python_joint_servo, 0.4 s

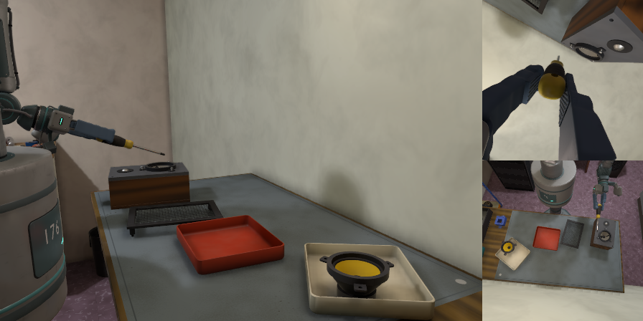R joints -98 44 136 82 -70 -11, 201 420 1010, 90 27 -35, -35 92 -16, 28. Torso joints 280. Base. Camera 365 -644 1140, 18 96 -19, 98 -19 -2
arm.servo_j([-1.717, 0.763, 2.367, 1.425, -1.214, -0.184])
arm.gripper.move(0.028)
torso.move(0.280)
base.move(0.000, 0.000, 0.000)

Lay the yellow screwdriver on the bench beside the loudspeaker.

arm.servo_j([-1.806, 1.179, 2.107, 1.639, -1.428, 0.087])
arm.gripper.move(0.000)
